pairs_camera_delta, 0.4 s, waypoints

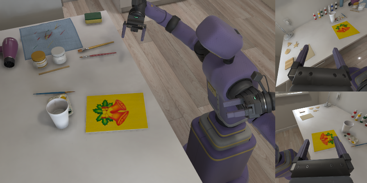R -19 -226 1279, -15 88 -46, -99 -17 -1, 68. L 288 56 993, -96 20 21, 12 -39 91, 68. Camera 1030, 0 -69 -72

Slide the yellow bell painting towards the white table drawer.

R: position x=-29 y=+116 z=+13 rotation rx=+11.7 ry=+22.7 rz=+8.7 | L: position x=+0 y=+0 z=+0 rotation rx=+0.0 ry=+0.0 rz=+0.1
